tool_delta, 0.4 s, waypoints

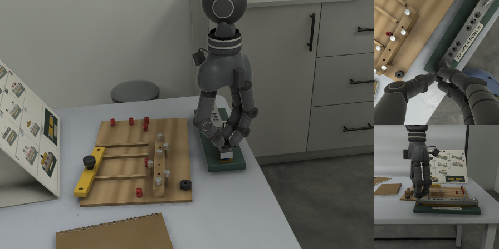R 59 477 819, 1 100 -1, 83 0 56, 5, tips 0 -15 176, 15 13 177, -15 13 177. Camera 553, -2 48 88, 100 3 0

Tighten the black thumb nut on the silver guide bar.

R503501503500501581495t500506497i500494498m500494498
